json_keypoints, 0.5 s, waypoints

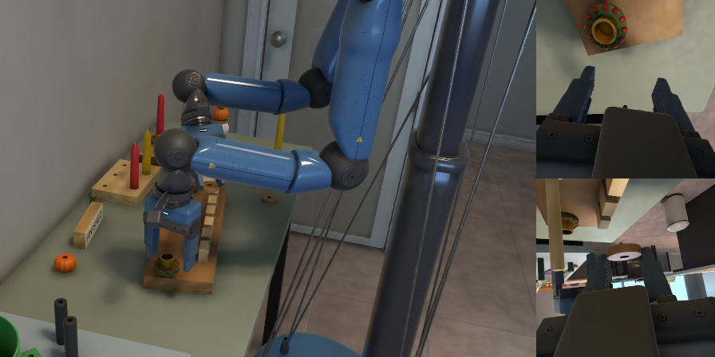R 343 146 167, -43 58 -70, -80 -60 0, 38. L 361 347 102, 0 0 -100, -97 23 0, 71. Base. Camera 61 1308 803, 12 -88 -46, -98 -19 11
{"right": {"points": [394.1, 76.8, 250.5, 366.2, 163.2, 166.9, 319.9, 128.9, 166.7]}, "left": {"points": [360.4, 346.6, 222.5, 316.4, 357.4, 102.4, 405.1, 336.7, 102.6]}, "base": [0.0, 0.0, 0.000]}

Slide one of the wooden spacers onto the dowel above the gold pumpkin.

{"right": {"points": [459.1, 96.8, 293.7, 426.9, 180.1, 210.0, 388.6, 151.6, 210.0]}, "left": {"points": [360.6, 346.5, 222.6, 316.6, 357.3, 102.5, 405.2, 336.6, 102.6]}, "base": [0.2, 0.0, 0.000]}
